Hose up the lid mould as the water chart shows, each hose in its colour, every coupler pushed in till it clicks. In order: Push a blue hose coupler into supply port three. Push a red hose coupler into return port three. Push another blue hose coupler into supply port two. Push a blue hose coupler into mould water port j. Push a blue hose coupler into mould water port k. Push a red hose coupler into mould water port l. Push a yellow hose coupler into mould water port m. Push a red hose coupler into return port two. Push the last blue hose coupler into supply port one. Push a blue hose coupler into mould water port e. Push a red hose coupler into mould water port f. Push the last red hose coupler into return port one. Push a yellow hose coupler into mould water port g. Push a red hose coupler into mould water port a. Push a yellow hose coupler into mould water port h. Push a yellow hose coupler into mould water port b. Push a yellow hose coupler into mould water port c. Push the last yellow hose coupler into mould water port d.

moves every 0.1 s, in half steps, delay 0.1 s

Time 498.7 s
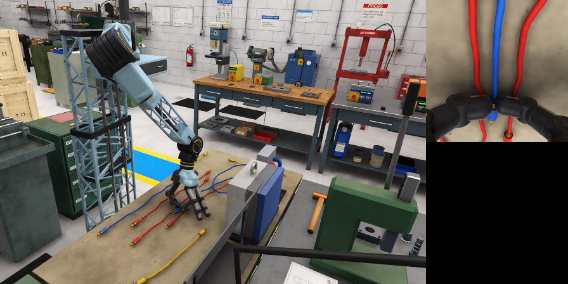C523 R479686491488594467587494451002t500483655i530615665m500508661r470612666e429530474

R498506502r500493504
R498486502501498504500m500484490r500493504
R498460500502494502500t500508497r500493504
R500438500500482500500
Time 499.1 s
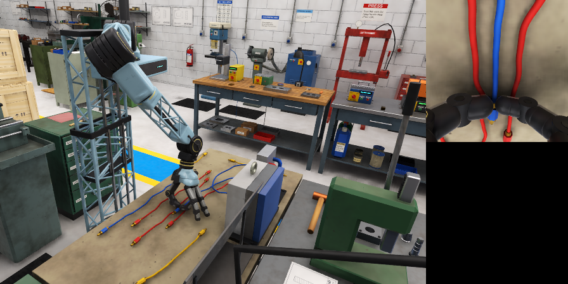C523 R479685491489594467587493451001t500483657i530610669m500508661r470603671e428529473

R500428502498470498500r500494503
R502430502499464496500e476426497
R503436503501462494500
R507444504501462494500
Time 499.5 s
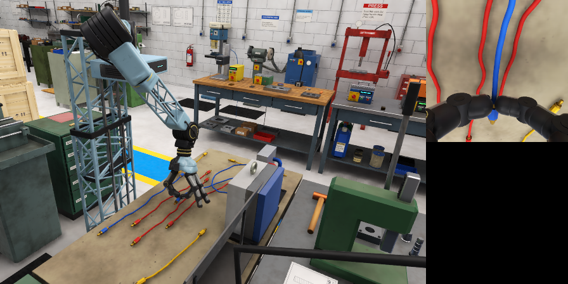C523 R480670492497594465595491469001t500483658i530606671m500508661r470597675e425513473

R513450507499462494500
R521452509501462494500
R526458512503462495500
R534468514504464493500t500508497i500501499m500490493r500499501
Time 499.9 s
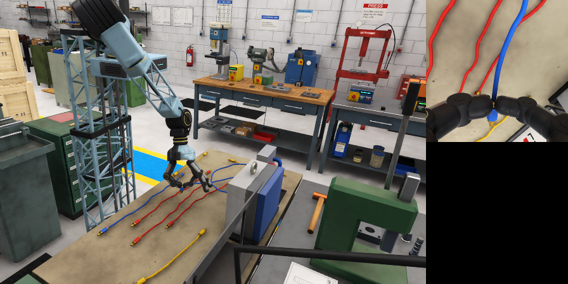C523 R483659493511594467599487498000t500485656i530606671m500503658r470596675e422500474

R540478515502464492500
R532486513501470494500
R517494508
Ri500505497
